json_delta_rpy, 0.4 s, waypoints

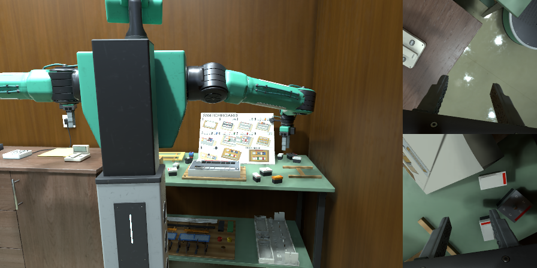R 559 -688 87, -1 1 -100, 83 -56 -2, 56. L 440 412 257, 0 0 -100, -96 -27 0, 62. Base. Camera -892 -184 459, 98 -3 -20, -3 -100 -2

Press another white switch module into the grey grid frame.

{"right": {"position": {"x": 4.2, "y": -2.6, "z": 1.0}, "rotation": {"roll": -0.6, "pitch": -0.2, "yaw": 1.1}}, "left": {"position": {"x": -0.2, "y": 0.4, "z": -0.1}, "rotation": {"roll": -0.1, "pitch": 0.0, "yaw": 0.0}}}
